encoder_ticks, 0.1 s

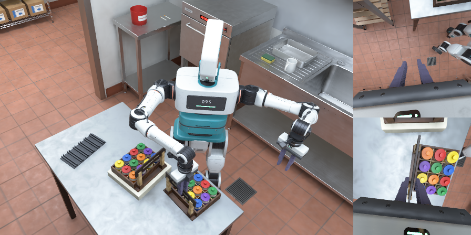R joints 100 19 -97 73 -80 89 9, 542 -97 153, 0 -1 -100, -69 72 -1, 22. L joints 98 66 -73 98 97 -113 -11, 430 379 249, 0 0 -100, -71 -70 0, 34. Torso joints 397. Base. Camera 1356 -129 1406, -72 -1 -69, -5 100 4
3187,2264,944,2876,1136,3066,2155,22,3160,2800,1217,3166,3153,761,1922,34,397,0,0,2048

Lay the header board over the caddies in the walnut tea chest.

3208,2261,956,2866,1149,3091,2150,22,3160,2800,1217,3166,3153,761,1922,34,397,0,0,2048
